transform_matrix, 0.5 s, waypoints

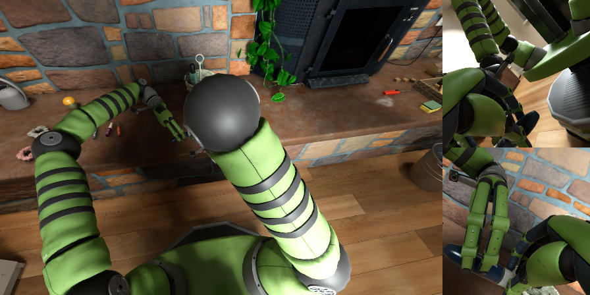R 612 24 162, 58 29 -76, 75 18 64, 32, tips 15 17 147, 23 65 144, 6 64 144. L 591 81 170, -30 -39 -87, 77 43 -46, 20, tips 16 -26 147, 24 -60 145, 5 -61 144. Camera 47 -12 762, 61 -10 -79, -17 -99 0
right matrix: -0.321 0.751 0.577 0.612 0.940 0.180 0.289 0.024 0.113 0.636 -0.764 0.162; gripper: 0.032; thumb: 0.015 0.017 0.147; index: 0.023 0.065 0.144; middle: 0.006 0.064 0.144
left matrix: -0.556 0.774 -0.302 0.591 0.813 0.430 -0.393 0.081 -0.174 -0.464 -0.869 0.170; gripper: 0.020; thumb: 0.016 -0.026 0.147; index: 0.024 -0.060 0.145; middle: 0.005 -0.061 0.144

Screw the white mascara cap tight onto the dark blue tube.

right matrix: -0.308 0.461 0.832 0.611 0.932 -0.030 0.362 0.025 0.192 0.887 -0.420 0.160; middle: 0.006 0.065 0.144
left matrix: -0.669 0.506 -0.545 0.591 0.736 0.345 -0.583 0.081 -0.107 -0.791 -0.603 0.166; gripper: 0.005; thumb: 0.016 -0.039 0.146; index: 0.022 -0.050 0.141; middle: 0.006 -0.055 0.141
